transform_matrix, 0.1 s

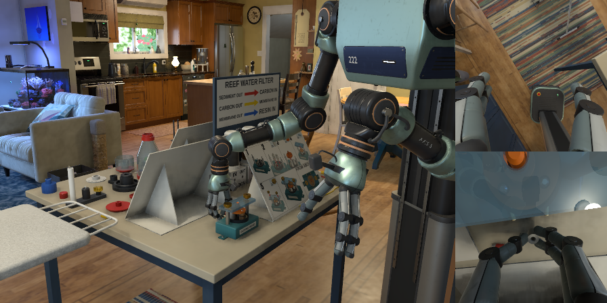R 374 -392 835, 0 1 -100, 88 48 0, 7, tips 0 -12 145, 12 12 146, -12 12 146. L 368 243 1062, 34 0 -94, 0 -100 0, 126, tips 0 75 145, 12 -74 147, -12 -74 147. Base. Camera 748 845 1386, -30 -92 -25, -95 31 1
right matrix: -0.477 0.879 0.000 0.374 0.879 0.477 0.006 -0.392 0.005 0.002 -1.000 0.835; gripper: 0.007; thumb: 0.000 -0.012 0.145; index: 0.012 0.012 0.146; middle: -0.012 0.012 0.146
left matrix: 0.939 0.001 0.344 0.368 0.003 -1.000 -0.003 0.243 0.344 0.003 -0.939 1.062; gripper: 0.126; thumb: 0.000 0.075 0.145; index: 0.012 -0.074 0.147; middle: -0.012 -0.074 0.147
base: 0.000 0.000 0.000

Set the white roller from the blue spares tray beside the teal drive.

right matrix: -0.472 0.882 0.001 0.374 0.882 0.472 0.003 -0.393 0.002 0.002 -1.000 0.828; gripper: 0.000; thumb: 0.000 -0.003 0.142; index: 0.012 0.006 0.144; middle: -0.012 0.005 0.144
left matrix: 0.939 0.001 0.343 0.369 0.002 -1.000 -0.003 0.243 0.343 0.003 -0.939 1.062
